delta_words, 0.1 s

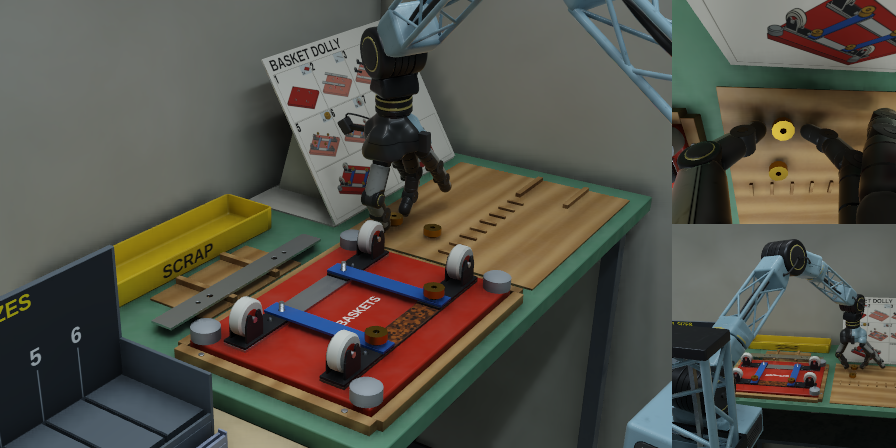R 104 666 1565, 4 100 5, 57 -7 82, 43, tips 0 -35 175, 30 113 167, 0 32 178, -30 118 162. Base. Camera 695, 0 40 91, 100 -1 0

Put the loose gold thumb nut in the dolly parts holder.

R left 1 up 21 near 2 tipaway 0 open 7t500492502i500511491m500499501r500506496 B500500500
